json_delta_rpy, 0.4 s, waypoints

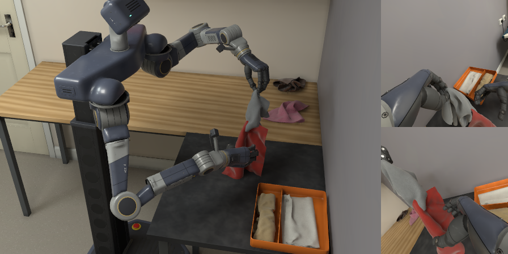R 474 60 170, -9 93 -35, 99 10 2, 74, tips 15 3 125, 21 91 126, 4 92 126, -12 91 122, -28 92 108. L 502 153 373, 17 -27 -95, -87 40 -28, 0, tips 15 -45 121, 21 -57 125, 5 -55 124, -12 -51 121, -28 -53 110. Base. Camera 689 -1295 1129, -25 81 -54, 96 29 -1

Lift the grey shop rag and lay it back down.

{"right": {"position": {"x": 0.6, "y": 26.7, "z": 1.6}, "rotation": {"roll": 0.4, "pitch": -0.1, "yaw": -1.6}, "grip": 0.63, "thumb": {"thumb_x": -0.1, "thumb_y": 6.1, "thumb_z": -0.5}, "index": {"index_x": 0.0, "index_y": -2.6, "index_z": -0.8}, "middle": {"middle_x": 0.0, "middle_y": -3.8, "middle_z": -0.6}, "ring": {"ring_x": 0.0, "ring_y": -1.6, "ring_z": 0.0}, "little": {"little_x": 0.2, "little_y": -0.8, "little_z": 0.4}}, "left": {"position": {"x": -0.1, "y": 0.1, "z": 0.1}, "thumb": {"thumb_x": 2.3, "thumb_y": -14.0, "thumb_z": -6.1}, "index": {"index_x": -0.7, "index_y": 12.3, "index_z": -4.6}, "middle": {"middle_x": 0.2, "middle_y": 4.6, "middle_z": -2.0}, "ring": {"ring_x": 0.0, "ring_y": 0.1, "ring_z": 0.0}}, "base": {"forward": 0.1, "left": 0.0, "turn_left": 0.0}}
